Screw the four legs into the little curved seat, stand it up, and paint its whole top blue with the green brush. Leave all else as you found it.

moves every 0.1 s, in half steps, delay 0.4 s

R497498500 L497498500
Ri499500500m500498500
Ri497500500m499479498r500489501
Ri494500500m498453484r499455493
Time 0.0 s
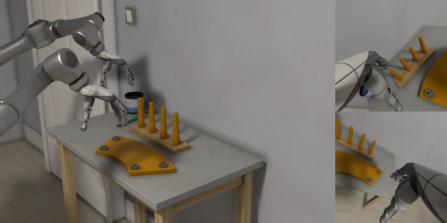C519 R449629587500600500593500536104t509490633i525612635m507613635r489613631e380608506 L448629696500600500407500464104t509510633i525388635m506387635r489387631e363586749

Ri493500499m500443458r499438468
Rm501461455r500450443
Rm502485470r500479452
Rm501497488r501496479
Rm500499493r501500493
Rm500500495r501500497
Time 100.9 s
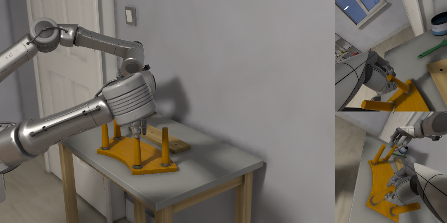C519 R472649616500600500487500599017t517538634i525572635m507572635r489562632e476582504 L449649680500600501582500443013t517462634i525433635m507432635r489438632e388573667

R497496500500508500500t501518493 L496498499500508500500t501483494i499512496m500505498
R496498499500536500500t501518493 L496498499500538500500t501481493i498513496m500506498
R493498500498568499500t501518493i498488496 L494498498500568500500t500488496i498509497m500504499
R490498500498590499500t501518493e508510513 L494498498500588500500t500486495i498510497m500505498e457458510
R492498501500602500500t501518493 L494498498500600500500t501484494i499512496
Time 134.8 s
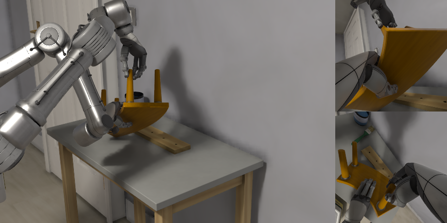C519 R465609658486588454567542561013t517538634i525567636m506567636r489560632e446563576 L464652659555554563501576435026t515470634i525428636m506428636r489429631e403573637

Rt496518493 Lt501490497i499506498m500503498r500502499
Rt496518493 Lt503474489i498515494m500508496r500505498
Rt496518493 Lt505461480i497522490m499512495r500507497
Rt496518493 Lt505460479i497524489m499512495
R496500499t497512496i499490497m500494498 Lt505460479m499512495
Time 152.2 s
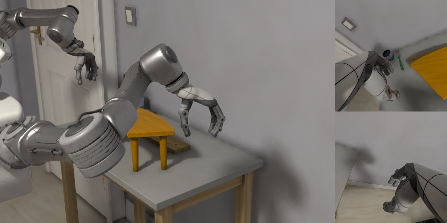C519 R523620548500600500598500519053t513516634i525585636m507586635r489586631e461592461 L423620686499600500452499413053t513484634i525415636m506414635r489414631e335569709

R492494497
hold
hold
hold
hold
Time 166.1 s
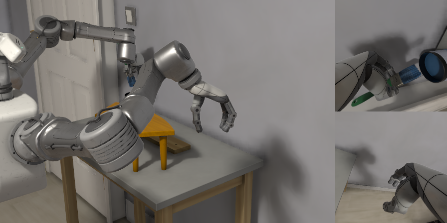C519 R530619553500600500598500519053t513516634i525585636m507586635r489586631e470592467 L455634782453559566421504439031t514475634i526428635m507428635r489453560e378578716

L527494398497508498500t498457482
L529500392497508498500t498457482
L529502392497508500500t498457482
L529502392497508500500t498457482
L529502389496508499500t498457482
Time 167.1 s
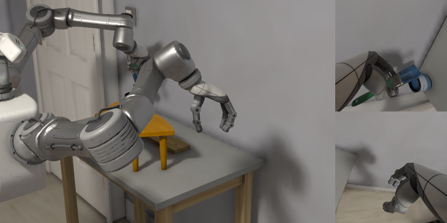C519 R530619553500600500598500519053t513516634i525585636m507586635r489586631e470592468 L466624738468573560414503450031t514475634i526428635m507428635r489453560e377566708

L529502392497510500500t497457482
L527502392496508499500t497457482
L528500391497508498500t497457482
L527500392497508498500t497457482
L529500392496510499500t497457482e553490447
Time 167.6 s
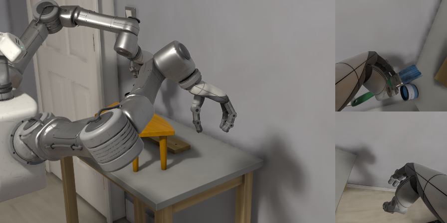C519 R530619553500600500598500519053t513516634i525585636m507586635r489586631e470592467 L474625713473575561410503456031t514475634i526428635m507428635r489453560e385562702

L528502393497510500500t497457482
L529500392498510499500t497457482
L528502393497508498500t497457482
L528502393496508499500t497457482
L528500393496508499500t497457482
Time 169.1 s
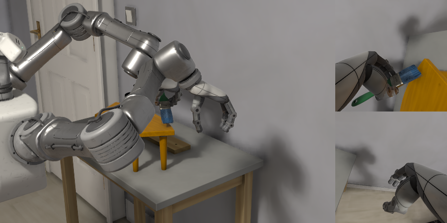C519 R530619553500600500598500519053t513516634i525585636m507586635r489586631e470592468 L498628631488579560403503477031t514475634i526428635m507428635r489453560e420560657

L479518551500486500500t497457482
L467508573500480500500t497457482
L461502588500476500500t497457482
L454498593500474500500t497457482
L449498594500472500500t497457482
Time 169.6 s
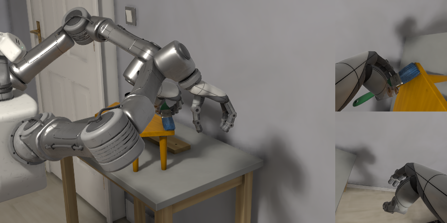C519 R530619553500600500598500519053t513516634i525585636m507586635r489586631e470592468 L498635630487580559403503475031t514475634i526428635m507428635r489453560e424564654

L446498592502472501500t497457482e468490546
L441498591502472501500t497457482
L436498584502472501500t497457482
L430498582500472500500t497457482i497522492
L427498580502472501500t497457482
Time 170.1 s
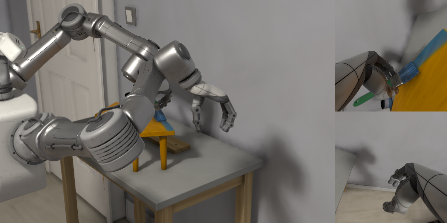C519 R530619553500600500598500519053t513516634i525585636m507586635r489586631e470592468 L487636653475580554411504454031t514475634i526428635m507428635r489453560e418562667

L424498578502472501500t496458482
L420498572502472501500t496458482
L418498568502472501500t496458482
L414498563500472503500t496458482
L410498560499472502500t496458482e445494539
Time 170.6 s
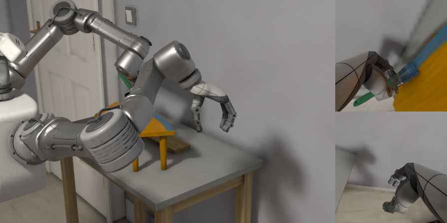C519 R530619553500600500598500519053t513516634i525585636m507586635r489586631e470592468 L467636676462580546426504432031t514475634i526428635m507428635r489453560e404559683

L412498554500472500500t496458482e446492535
L418498546502474501500t496458482e450482517
L429498537500478503500t496458482e459480504
L445496526500484503500t496458482
L458494519502488501500t496458482
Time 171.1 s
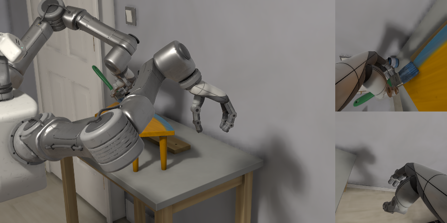C519 R530619553500600500598500519053t513516634i525585636m507586635r489586631e470592468 L446636691452581535445504417031t514475633i526428635m507428635r489453560e389557695

L464492515502490501500t496458482m499521490
L472482511500492500500t496458482
L481468505t496458483
L497462490500502500500t496458483m497520491
L517464470502510501500t496457483
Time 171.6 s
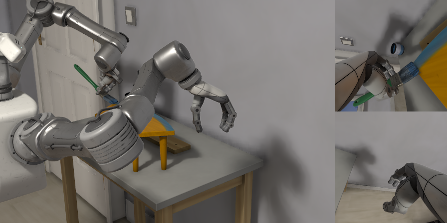C519 R530619553500600500598500519053t513516634i525585636m507586635r489586631e470592468 L432635698447580529457504410031t514475633i526428635m508428635r489453560e380554697

L540474447502518501500t497457483
L557486428500526500500t496458482m499521490e552486454
L567496415500530500500t496458482e561488449
L569498412500532500500t496458482e564492446
L569500412500532500500t496457483e563498447
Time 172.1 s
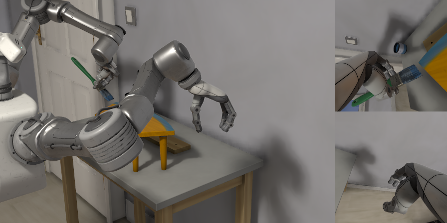C519 R529619553501600500598499519053t513516634i525585636m507586635r489586631e470592468 L433628695448580530455504411031t514475634i526428635m507428635r489453560e377552696

L569500412498532499500t496458483e558500446
L568500414498532499500t496458483
L571500413498532499500t496457483
L571500413498532499500t496457483
L569500412498534499500t496457483
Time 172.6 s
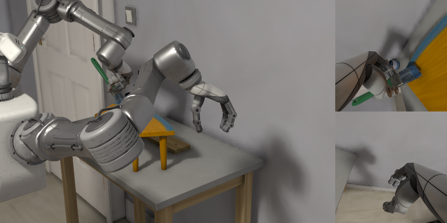C519 R530619553500600500598499519053t513516634i525585636m507586635r489586631e470592468 L451627674457579543433504426031t514475634i526428635m508428635r489453560e392549683

L568500414498534499500t496457483
L568500414500534497500t497457483e542512444
L570500415500532497500t497457482e541514443
L570500415500532497500t497457482e539516445
L554498433498526499500t497457483
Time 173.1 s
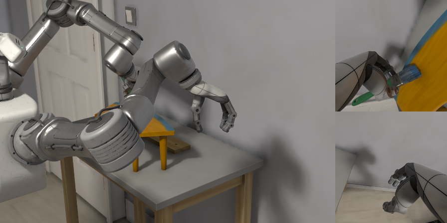C519 R530619553500600500598499519053t513516634i525585636m507586635r489586631e470592468 L472627649472579554413503450031t514475634i526428635m508428635r489453560e407551666

L525498467t497457483
L505498494t497457483
L498498503500502497500t497457482
Lt497457482
Lt497457483
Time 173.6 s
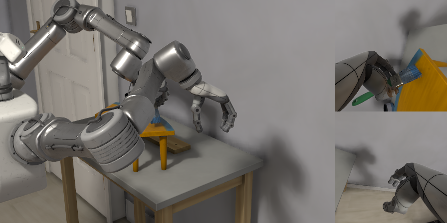C519 R530619553500600500598500519053t513516634i525585636m507586635r489586631e470592468 L487627632484579559405503470031t514475634i526428635m508428635r489453560e415554655

L507502488500504500500t497457483
L524506468500512500500t497457482
L529516465500514500500t497457482
L520526477t497457482
L503530500t497457483
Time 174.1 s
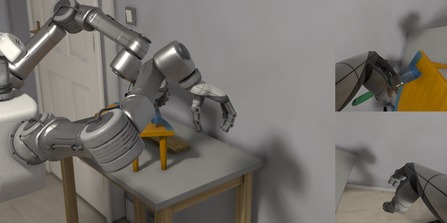C519 R530619553500600500598499519053t513516634i525585636m507586635r489586631e470592468 L487627632486580559404504471031t514475634i526428635m508428635r489453560e415554655

L493526520498496499500t497457483
L480520543498488499500t497457482
L470512565500480500500t497457482
L463504582500476500500t497457482
L456500592500472500500t497457482
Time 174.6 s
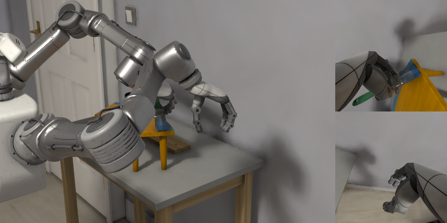C519 R530619553500600500598500519053t513516634i525585636m507586635r489586631e470592468 L492633627489580560403503478031t514475634i526428635m508428635r489453560e419558652

L450500593500470500500t497457482
L446498592502470501500t497457482
L441498588502470501500t497457483
L435498586502470501500t497458483e465490543
L428498581502468501500t497457483
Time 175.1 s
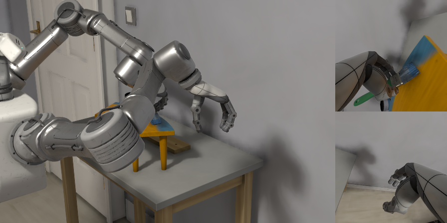C519 R530619553500600500598500519053t513516634i525585636m507586635r489586631e470592468 L482636648477580555410504457031t514475634i526428635m508428635r489453560e414557665

L425496579502468501500t497457483
L422498574502470501500t497457483
L418498571502470501500t497457483
L415498566500470503500t497457483
L413498562499468502500t497457483
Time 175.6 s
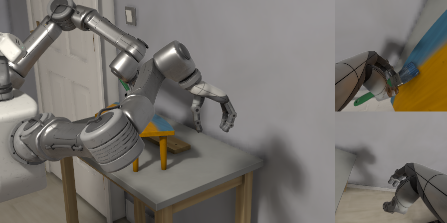C519 R530619553500600500598500519053t513516634i525585636m507586635r489586631e470592468 L465635669463580547424504435031t514475634i526428635m508428635r489453560e404555677

L413498555500470500500t497457483e449494537
L415498549502472501500t497457483e453494529
L427498537502478501500t497457483
L439498527500482503500t497457483
L453496519500486503500t497457483
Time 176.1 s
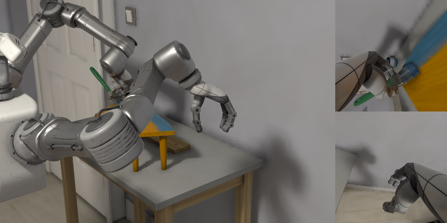C519 R530619553500600500598500519053t513516634i525585636m507586635r489586631e470592468 L446636684453580537442503419031t514475634i526428635m508428635r489453560e393554688

L464492515500488503500t497457483
L472482511502492501500t497457483
L478470506500494500500t497457483
L493464492500500500500t497457483e486476479
L515462474500508500500t497457483e504464455
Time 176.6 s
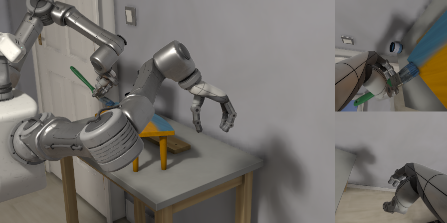C519 R530619553500600500598500519053t513516634i525585636m507586635r489586631e470592468 L430635691447580529456503410031t514475634i526428635m508428635r489453560e382553694

L537470451502518501500t497457483e525468447
L556484430502528501500t497457483e547482448
L566496420500532500500t497457483e559492449
L570500415498534499500t497457483e560496448
L569500412498534499500t497457483e557498448
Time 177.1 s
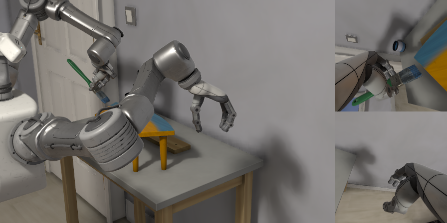C519 R530619553501600500598499519053t513516634i525585636m507586635r489586631e470592468 L431627687448580530454504411031t514475634i526428635m508428635r489453560e379546688

L569500412500536500500t497457483e555502447
L569500412498536499500t497457483e553504447
L571500413498536499500t497457483
L570498415498536499500t497457483
L570500415500536497500t497457483
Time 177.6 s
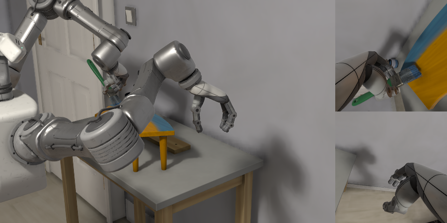C519 R530619553500600500598500519053t513516634i525585636m507586635r489586631e470592468 L448627668457579543432503426031t514475634i526428635m508428635r489453560e391545677

L570500415500536497500t497457483
L571500413498534499500t497457483i497521493e541514449
L568500416498534499500t497457483e539514449
L565500421498534499500t497457483
L552506434500528497500t497457483
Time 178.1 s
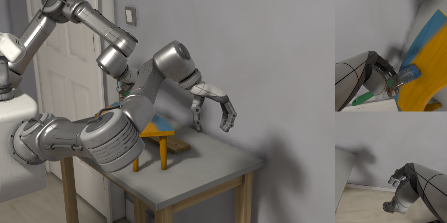C519 R530619553500600500598499519053t513516634i525585636m507586635r489586631e470592468 L467627647472579554413503451031t514475634i526428635m508428635r489453560e403547664

L538516456500520497500t497457483
L520524477498512499500t497458483
L505530496498504499500t497458483
L493528520498494499500t497457483
L483522542500488497500t498457483
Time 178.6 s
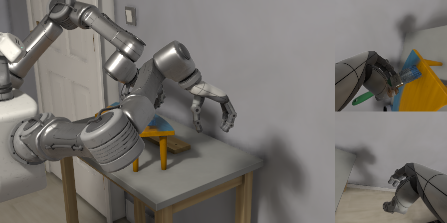C519 R530619553500600500598499519053t513516634i525585636m507586635r489586631e470592468 L484628627487579560403503475031t514475634i527428635m508428635r489453560e413550652

L472512564500480497500t498457483
L462504584500472500500t498458483
L453500592500468500500t498458483
L447498593500468500500t498457483
L442498589500468500500t498457483e470492543
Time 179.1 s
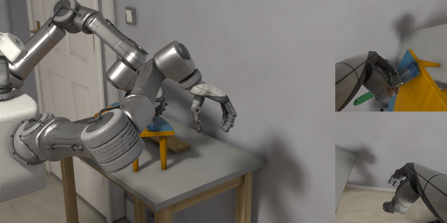C519 R530619553500600500598500519053t513516634i525585636m507586635r489586631e470592468 L484635631487580559404504473031t514475634i527428635m508428635r489453560e416553652

L436498587502466501500t498458483
L433498582502466501500t498458483
L428496578502468501500t498458483
L423498575502468501500t498457483
L418498571500466503500t498457483e459492541
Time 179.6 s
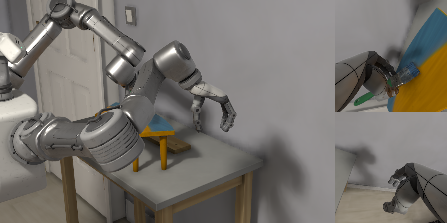C519 R530619553500600500598500519053t513516634i525585636m507586635r489586631e470592468 L471636654472580552415504448031t514475634i527428635m508428635r489453560e409552665

L415498566500466503500t498458483
L411498561502466501500t498458483
L412498554502468501500t498458483
L418498546502472501500t498457483
L428496536500476503500t498457483
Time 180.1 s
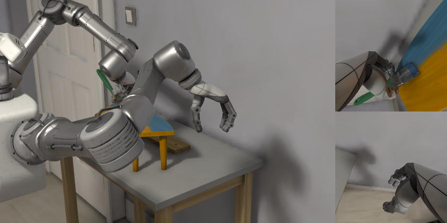C519 R530619553500600500598500519053t513516634i525585636m507586635r489586631e470592468 L449636674456580541435503424031t514475634i527428635m508428635r489453560e396549679

L442498526500480503500t498458483e470496517
L457496517500486500500t498458483
L465492513500490500500t498458483
L470480510502490501500t499458483
L478466509500492503500t499457483
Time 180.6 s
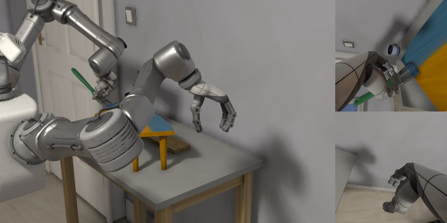C519 R530619553500600500598500519053t513516634i525585636m507586635r489586631e470592468 L430636684448580530454503411031t514475634i527428635m508428635r489453560e384548688

L486460505t499457483
L490464503500498500500t499458483
L493474500t499458483i496522493
L496486499t499458483
L497496500t499457483
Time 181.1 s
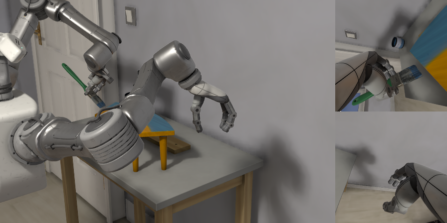C519 R530619553500600500598500519053t513516634i525585636m507586635r489586631e470592468 L424631687446580526461503408031t514475634i527428635m508428635r489453560e378547689

Lt499457483
Lt499457483i496522492
Lt499457483
L498498503t499458483
L503498520500502500500t499458483
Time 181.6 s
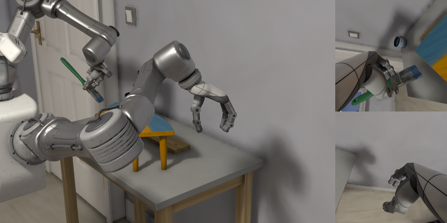C519 R530619553500600500598500519053t513516634i525585636m507586635r489586631e470592468 L423627687446580526461504408031t514475634i527428636m508428635r489453560e375545689

L508498539500506500500t499457483
L518498566502510501500t499457483e486512522
L524496588502514501500t499457483e479514527
L527496601502516501500t499458483e476520532
L527496606502516501500t499458483e476524535
L528496609504516501500t499457483e480524533
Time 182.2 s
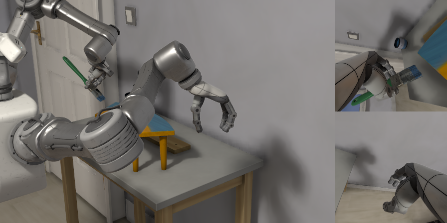C519 R530619553500600500598500519053t513516634i525585636m507586635r489586631e470592468 L425627692446580527459503409031t514475634i526428636m508428635r489453560e374546691

L528494609504518501500t499457483e481524531
L528494609503518500500t499458483e484524531
L528494609503518500500t499458483e488526529
L528496609503518500500t499458483e492528527
L529496607503518500500t499457483
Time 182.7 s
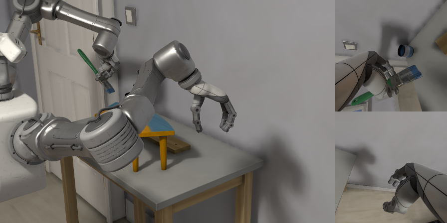C519 R530619553500600500598499519053t513516634i525585636m507586635r489586631e470592468 L433626718448578535447503415031t514475634i526428636m508428635r489453560e368551699

L529494607503518500500t499457483
L529494607504518501500t499458483
L528494609504518501500t499458483
L528496609503518500500t499458483
L529498607503516500500t499458483
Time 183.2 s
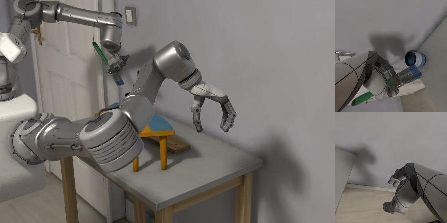C519 R530619553500600500598499519053t513516634i525585636m507586635r489586631e470592467 L441625746453577543435503424031t514475634i526428636m508428635r489453560e365558706

L528502599504516501500t499458483
L528520576511514506500t499458483
L527542548517512510500t500458483
L525570514524508515500t500458483
L522588487528504516500t500458483e571520486
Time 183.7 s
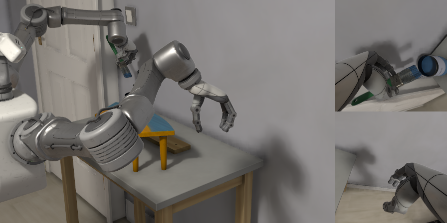C519 R530619553501600500598499519053t513516634i525585636m507586635r489586631e470592467 L450624776458575551425503434031t514475634i526428636m508428635r489453560e369568713

L518592476526502515500t500458483
L514586478520502513500t500458483e562538494
L509576484511500508500t500458483e541550509
L506568489505500504500t500458483e530546510
L502548494t500458483
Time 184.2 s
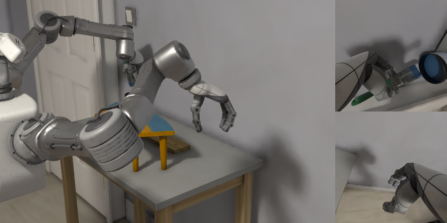C519 R530619553501600500598499519053t513516634i525585636m507586635r489586631e470592467 L455639781454560565421505439031t514475634i526428636m508428635r489453560e379573713

L500532493t500458483
Lt500458483
L498504499t500458483
Lt500458483
L497500500t500458483
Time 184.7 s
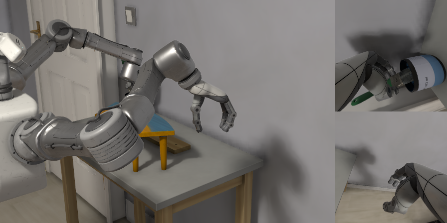C519 R530619553500600500598499519053t513516634i525585636m507586635r489586631e470592467 L458656778451553569420505440031t514475634i526428636m508428635r489453560e390583713

L497494500t500458483
L496480502t500458483
L495460504t500458483
L490438507498500499500t500458483
L489422512495500496500t500458483
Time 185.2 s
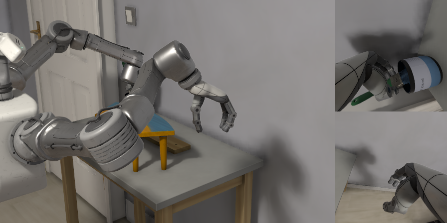C519 R530619553500600500598500519053t513516634i525585636m507586635r489586631e470592467 L458657778451553569420505440031t514475634i526428636m508428635r489453560e390583713

L485412516487500490500t500458483
L483406520481500485500t500458483
L480406517476500482500t500458483
L482414507475502481500t500458483
L491436476479504484500t500458483m498521489
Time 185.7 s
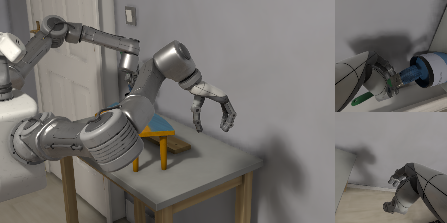C519 R530619553500600500598500519053t513516634i525585636m507586635r489586631e470592467 L456644780452555568420505440031t514475634i526428636m508428635r489453560e385578713

L501462443486506492500t500458483
L509482412492508497500t500458483m498521490
L514494395495508496500t500457483
L515500388497508498500t500457483
L516502386497508500500t500457483
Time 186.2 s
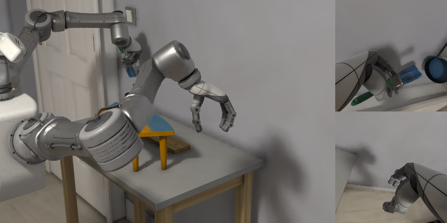C519 R529619553501600500598499519053t513516634i525585636m507586635r489586631e470592467 L454625779462573556420504440031t514475634i526428636m508429635r489453560e371572715

L516502386497508500500t500457483e518474476
L517502388496508499500t500457483e521474476
L516502386496508499500t500457483e524476475
L516502386496508499500t500457483e527480475
L516504386497510500500t500457483e532480471
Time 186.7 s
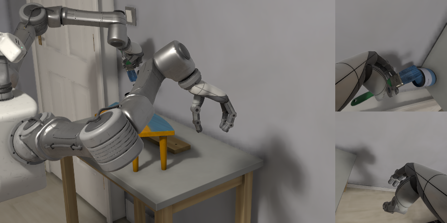C519 R530619553500600500598500519053t513516634i525585636m507586635r489586631e470592467 L458624752468576557415504447031t514475634i526428636m508429635r489453560e368565711

L516502389497510500500t500457483
L516502389496508499500t500457483
L515502388496508499500t500457483
L515502388496510499500t500457483
L515500391496510499500t500457483
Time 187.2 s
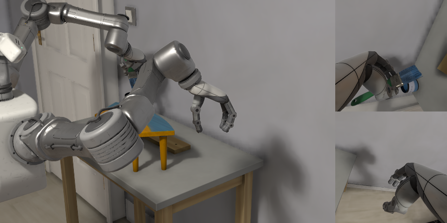C519 R530619553500600500598500519053t513516634i525585636m507586635r489586631e470592468 L463625720474578557411503455031t514475634i526428636m508429635r489453560e374558703

L515500391496508499500t500457483e546480452
L515500388498508499500t500457483
L515500388498510499500t500457483
L516500389496510499500t500457483
L515502391496510499500t500457483
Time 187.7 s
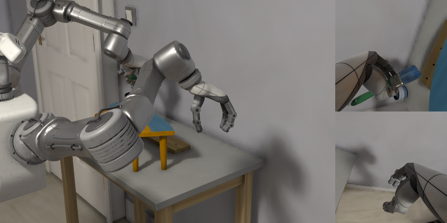C519 R530619553500600500598500519053t513516634i525585636m507586635r489586631e470592468 L468626694478579557408503461031t514475634i526428636m508429635r489453560e382554696

L515502391497510498500t500457483
L515502388497510498500t500457483
L515500388496508499500t500457483e546494432
L515500391496508499500t500457483e544496428
L515500391498510499500t500457483
